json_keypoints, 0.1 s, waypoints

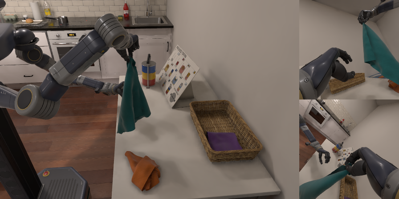R 609 -124 1295, 21 32 -92, 8 94 34, 0, tips 16 45 122, 24 54 124, 5 53 124, -11 43 56, -22 42 51. L 608 49 1014, 54 -80 -25, -38 4 -92, 34, tips 14 -22 124, 24 -71 126, 6 -72 126, -10 -40 66, -22 -39 60. Base. Camera 630 -875 1604, 7 83 -55, 100 -8 0
{"right": {"points": [584.2, -162.9, 1406.4, 608.1, -133.7, 1292.0, 609.7, -115.0, 1298.9], "thumb": [15.7, 44.9, 122.1], "index": [24.0, 53.7, 124.1], "middle": [5.4, 53.1, 124.1], "ring": [-10.5, 43.1, 55.8], "little": [-22.0, 42.1, 50.8]}, "left": {"points": [543.3, 145.1, 1044.9, 597.2, 49.5, 989.4, 618.0, 47.6, 1039.2], "thumb": [14.5, -22.2, 124.3], "index": [23.7, -71.1, 125.7], "middle": [6.4, -71.5, 125.5], "ring": [-10.2, -40.3, 66.1], "little": [-21.5, -38.6, 59.6]}, "base": [0.0, 0.0, 0.000]}

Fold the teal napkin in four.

{"right": {"points": [580.7, -158.1, 1412.8, 604.6, -128.9, 1298.4, 606.4, -110.2, 1305.3], "thumb": [17.4, 57.6, 117.1], "index": [22.3, 47.5, 121.6], "middle": [5.9, 47.4, 120.8], "ring": [-10.8, 43.4, 55.6], "little": [-21.4, 41.3, 51.0]}, "left": {"points": [539.1, 143.8, 1038.7, 595.3, 43.6, 994.9, 617.1, 48.9, 1043.3], "thumb": [14.8, -22.8, 124.3], "middle": [6.4, -71.6, 125.5], "ring": [-10.3, -40.5, 66.1], "little": [-21.2, -38.6, 59.7]}, "base": [-0.1, 0.1, 0.000]}
